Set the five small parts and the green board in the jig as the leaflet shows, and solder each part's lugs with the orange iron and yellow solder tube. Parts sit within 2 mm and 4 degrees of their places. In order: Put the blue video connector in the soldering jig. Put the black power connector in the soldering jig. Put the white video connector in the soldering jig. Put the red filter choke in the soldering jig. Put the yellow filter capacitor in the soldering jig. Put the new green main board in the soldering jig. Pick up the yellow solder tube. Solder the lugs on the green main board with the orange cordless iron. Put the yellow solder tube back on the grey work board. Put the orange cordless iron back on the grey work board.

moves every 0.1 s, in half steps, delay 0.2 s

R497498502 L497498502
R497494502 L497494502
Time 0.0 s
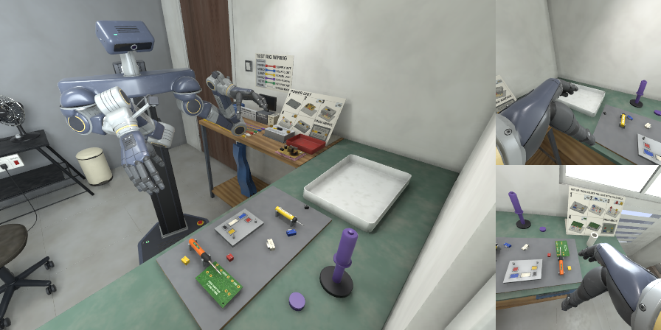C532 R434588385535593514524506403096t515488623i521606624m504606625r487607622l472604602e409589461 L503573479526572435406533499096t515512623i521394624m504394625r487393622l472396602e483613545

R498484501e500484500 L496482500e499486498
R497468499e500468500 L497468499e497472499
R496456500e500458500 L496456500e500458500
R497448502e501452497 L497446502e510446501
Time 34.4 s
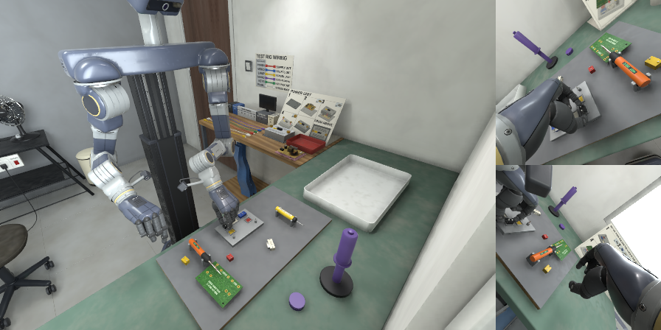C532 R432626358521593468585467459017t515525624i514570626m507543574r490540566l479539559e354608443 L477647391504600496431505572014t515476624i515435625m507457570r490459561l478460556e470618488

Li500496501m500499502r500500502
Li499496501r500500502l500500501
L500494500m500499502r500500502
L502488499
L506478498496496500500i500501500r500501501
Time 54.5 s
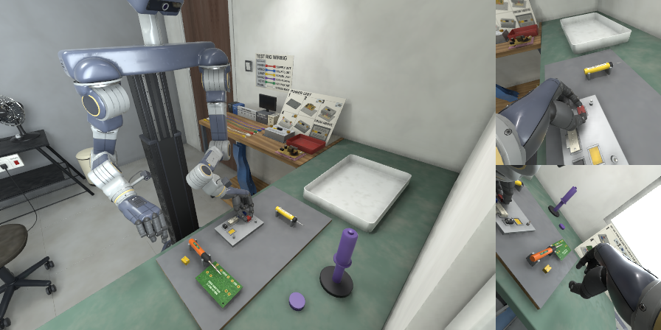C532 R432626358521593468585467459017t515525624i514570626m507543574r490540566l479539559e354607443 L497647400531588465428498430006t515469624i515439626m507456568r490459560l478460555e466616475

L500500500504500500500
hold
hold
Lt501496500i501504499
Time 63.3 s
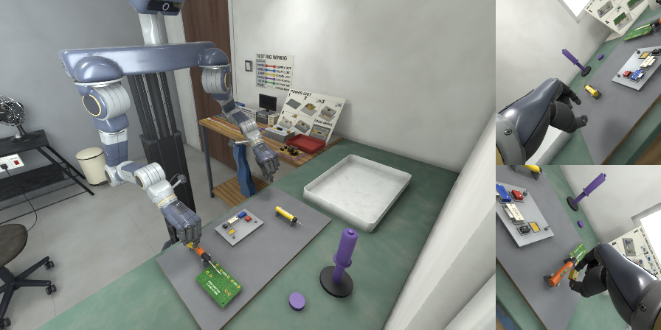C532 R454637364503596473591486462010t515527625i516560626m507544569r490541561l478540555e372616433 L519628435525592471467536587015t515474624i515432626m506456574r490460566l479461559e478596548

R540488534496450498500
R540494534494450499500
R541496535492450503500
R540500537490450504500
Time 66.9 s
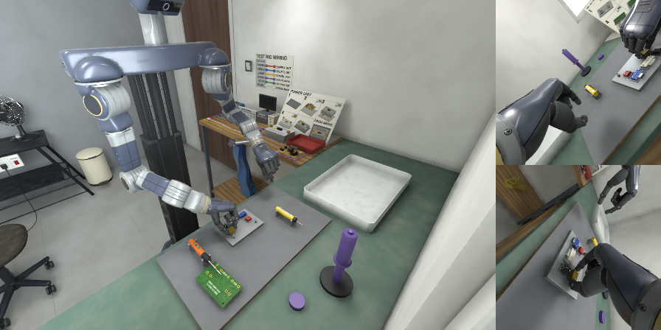C532 R482647386534591475574491567010t516527625i515560626m507544568r490541561l478540555e391619426 L519628435525592471467536587015t515474624i515432626m506456574r490460566l479461559e478596548

R502500499503500508500t500505499
hold
hold
hold
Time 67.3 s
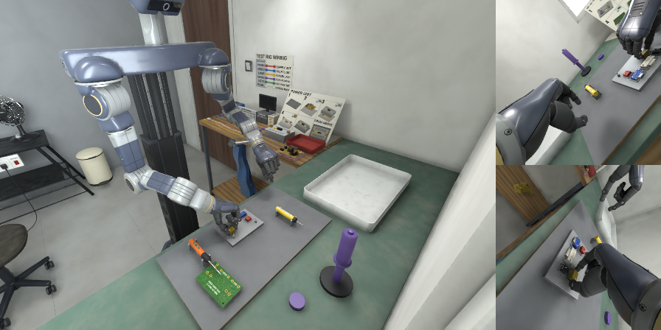C532 R483647386526594476574497567010t515527625i515560626m507544568r490541561l478540555e396618424 L519628435525592471467536587015t515474624i515432626m506456574r490460566l479461559e478596548

Rt500503499i500497499
Rt501500500i500499500
Rt500498500i500502500
Rt500497500i500503500
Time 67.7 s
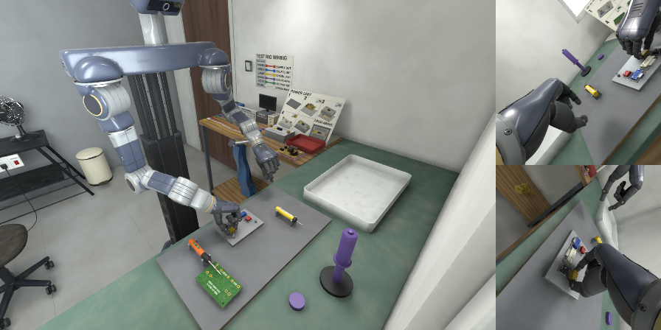C532 R483647386525594476574497567010t515527625i515560626m507544568r490541561l478540555e396618424 L519628435525592471467536587015t515474624i515432626m506456574r490460566l479461559e478596548

Rt500496500i500504500
Rt500495500i499508500m500500502r500500501l500500501
Rt500495500m500499503r500500502l500499502
Rm500499503r500499503l500499503
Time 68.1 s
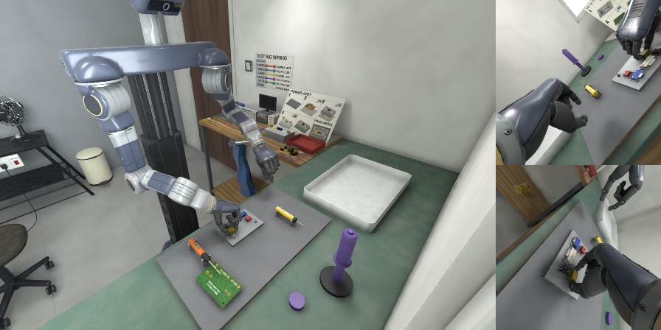C532 R483647386525594476574497567015t515524625i516564626m507544568r490541561l478540555e396618424 L519628435525592471467536587015t515474624i515432626m506456574r490460566l479461559e478596548

Ri500501500m499499503r500499503
Rt501500500m499500502
Rt500501500m500500502r500500502l501500501
Rm500501502l501500501
R498496501t500502500
R498492501
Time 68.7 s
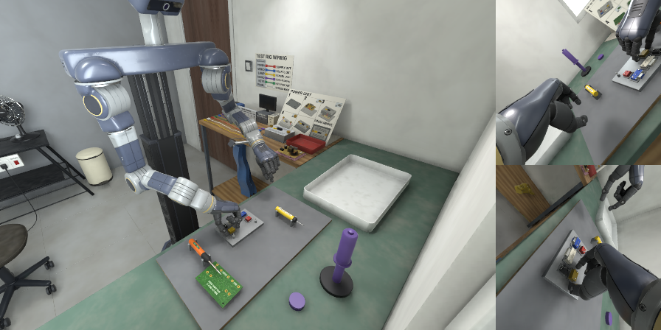C532 R483647386525594476574497567021t515520624i515569626m506543573r491540565l479539559e396618424 L519628435525592471467536587015t515474624i515432626m506456574r490460566l479461559e478596548

R498482501t500502500
R498474501t500503500
R498468501t500502500
R497466499
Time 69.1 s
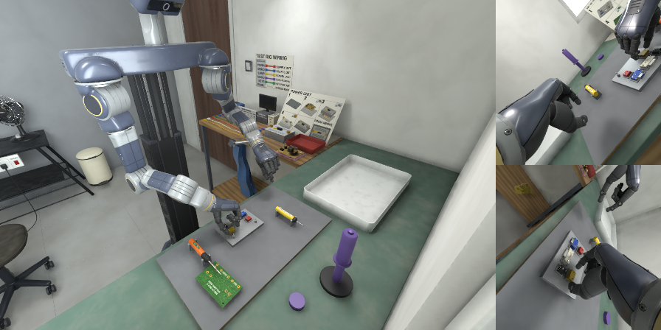C532 R483644386525594476574497567019t515522625i515569626m506543574r491540566l479539559e396618424 L519628435525592471467536587015t515474624i515432626m506456574r490460566l479461559e478596548

R497470499
R500478500
R498488501
R498496501
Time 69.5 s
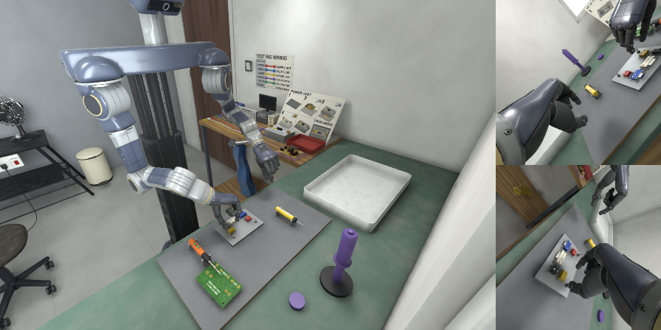C532 R483638386525594476574497567017t515524625i515569626m506543574r491540566l479539559e399618423 L519628435525592471467536587015t515474624i515432626m506456574r490460566l479461559e478596548

hold
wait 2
Rt500498500i500503500m500500501
Rt500485502i500519499m499502508r499499505l500499502
Rt499464498i500541493m498526534r498509529l500500516
